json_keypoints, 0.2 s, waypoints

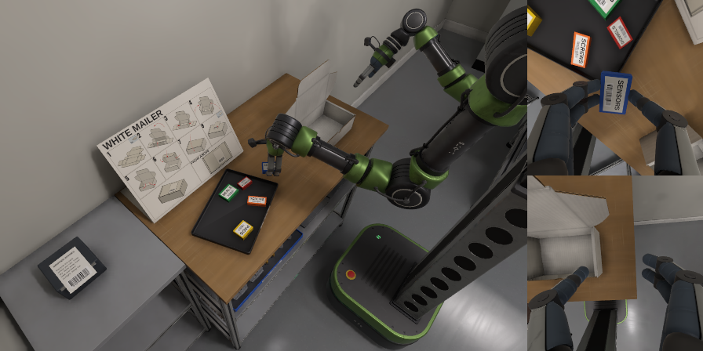R 491 -173 198, 37 2 -93, 3 -100 -1, 75, tips 0 -47 146, 12 46 147, -12 46 147. L 520 320 104, 6 8 -100, 72 -69 -1, 35, tips 0 25 145, 12 -26 147, -12 -27 146. Base. Camera 93 851 929, 40 -46 -79, -75 -66 1
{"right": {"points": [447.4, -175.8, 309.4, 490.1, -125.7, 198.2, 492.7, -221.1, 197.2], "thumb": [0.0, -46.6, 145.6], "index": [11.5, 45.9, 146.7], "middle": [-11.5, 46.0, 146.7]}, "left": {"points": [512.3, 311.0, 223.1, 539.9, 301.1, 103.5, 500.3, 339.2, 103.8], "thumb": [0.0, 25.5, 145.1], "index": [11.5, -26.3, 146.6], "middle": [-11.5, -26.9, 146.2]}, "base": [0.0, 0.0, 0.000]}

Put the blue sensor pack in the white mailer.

{"right": {"points": [447.5, -175.9, 309.5, 490.1, -125.8, 198.4, 492.7, -220.9, 197.2], "thumb": [0.0, -46.7, 145.5], "index": [11.5, 46.4, 146.5], "middle": [-11.5, 46.4, 146.7]}, "left": {"points": [498.9, 251.5, 233.1, 517.7, 238.7, 113.5, 500.4, 275.4, 113.8], "thumb": [0.0, 12.9, 141.6], "index": [11.5, -15.0, 143.7], "middle": [-11.5, -17.4, 144.2]}, "base": [0.5, -0.6, 0.000]}
